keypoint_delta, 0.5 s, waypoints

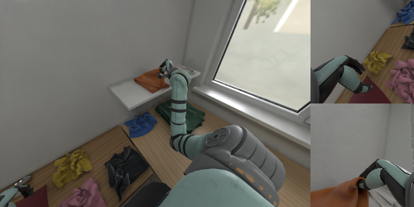R 33 238 594, -52 51 68, 25 -68 69, 1, tips 10 29 106, 14 43 105, 4 41 107. L -425 479 46, 0 100 0, 47 0 -88, 36, tips 13 -15 104, 17 -64 105, 3 -63 105. Base. Head -40 40. Camera 1533, 1 65 76, 100 -1 0

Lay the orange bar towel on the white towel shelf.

R473471504494509486514521495t504524491i502487495m500490494 L500500500502500496498500504t500500500m500500500 B500500500 E501500
